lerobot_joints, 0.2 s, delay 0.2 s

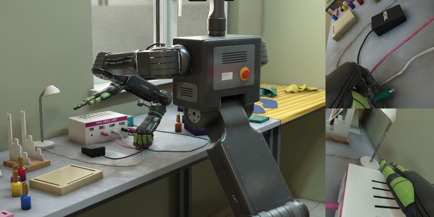R joints 76 -3 -85 39 -64 48 139, 573 153 101, -13 26 -96, 35 92 20, 31, tips 55 104 75, 27 145 95, 5 154 102, -18 145 97, -40 122 86. L joints 85 9 -121 103 -90 95 19, 326 103 -3, -1 -1 -100, 24 -97 0, 1, tips 17 -35 105, 18 -59 107, 7 -43 67, -9 -40 60, -21 -39 54. Torso joints 422. Base. Camera -1299 1276 573, 77 -60 -20, -62 -79 0
{"right_j1.pos": 75.9, "right_j2.pos": -3.3, "right_j3.pos": -84.6, "right_j4.pos": 39.4, "right_j5.pos": -63.6, "right_j6.pos": 48.1, "right_j7.pos": 138.7, "right_grip.pos": 32, "right_thumb_x.pos": 55.0, "right_thumb_y.pos": 103.7, "right_thumb_z.pos": 74.8, "right_index_x.pos": 27.0, "right_index_y.pos": 145.0, "right_index_z.pos": 95.4, "right_middle_x.pos": 4.7, "right_middle_y.pos": 153.6, "right_middle_z.pos": 102.0, "right_ring_x.pos": -17.6, "right_ring_y.pos": 144.6, "right_ring_z.pos": 97.1, "right_little_x.pos": -39.9, "right_little_y.pos": 122.4, "right_little_z.pos": 85.5, "left_j1.pos": 84.9, "left_j2.pos": 8.8, "left_j3.pos": -121.2, "left_j4.pos": 102.6, "left_j5.pos": -89.9, "left_j6.pos": 94.7, "left_j7.pos": 19.3, "left_grip.pos": 1, "left_thumb_x.pos": 16.8, "left_thumb_y.pos": -35.2, "left_thumb_z.pos": 105.1, "left_index_x.pos": 18.2, "left_index_y.pos": -59.4, "left_index_z.pos": 107.1, "left_middle_x.pos": 6.6, "left_middle_y.pos": -43.5, "left_middle_z.pos": 67.4, "left_ring_x.pos": -9.4, "left_ring_y.pos": -40.2, "left_ring_z.pos": 60.0, "left_little_x.pos": -21.0, "left_little_y.pos": -39.5, "left_little_z.pos": 54.0, "t1.pos": 422.4, "forward.pos": 0.0, "left.pos": 0.0, "turn_left.pos": 0.0}

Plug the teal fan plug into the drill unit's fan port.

{"right_j1.pos": 75.9, "right_j2.pos": -3.3, "right_j3.pos": -84.5, "right_j4.pos": 39.3, "right_j5.pos": -63.5, "right_j6.pos": 48.1, "right_j7.pos": 138.7, "right_grip.pos": 32, "right_thumb_x.pos": 55.1, "right_thumb_y.pos": 103.6, "right_thumb_z.pos": 74.8, "right_index_x.pos": 27.0, "right_index_y.pos": 145.5, "right_index_z.pos": 94.6, "right_middle_x.pos": 4.6, "right_middle_y.pos": 153.4, "right_middle_z.pos": 102.5, "right_ring_x.pos": -17.7, "right_ring_y.pos": 144.6, "right_ring_z.pos": 97.0, "right_little_x.pos": -40.3, "right_little_y.pos": 122.8, "right_little_z.pos": 86.1, "left_j1.pos": 85.8, "left_j2.pos": 7.8, "left_j3.pos": -121.3, "left_j4.pos": 98.9, "left_j5.pos": -91.1, "left_j6.pos": 95.2, "left_j7.pos": 12.9, "left_grip.pos": 0, "left_thumb_x.pos": 18.0, "left_thumb_y.pos": -41.8, "left_thumb_z.pos": 102.2, "left_index_x.pos": 19.2, "left_index_y.pos": -52.5, "left_index_z.pos": 104.1, "left_middle_x.pos": 6.6, "left_middle_y.pos": -44.5, "left_middle_z.pos": 62.9, "left_ring_x.pos": -9.9, "left_ring_y.pos": -40.7, "left_ring_z.pos": 57.2, "left_little_x.pos": -21.0, "left_little_y.pos": -40.4, "left_little_z.pos": 52.4, "t1.pos": 422.4, "forward.pos": 0.0, "left.pos": 0.0, "turn_left.pos": 0.0}
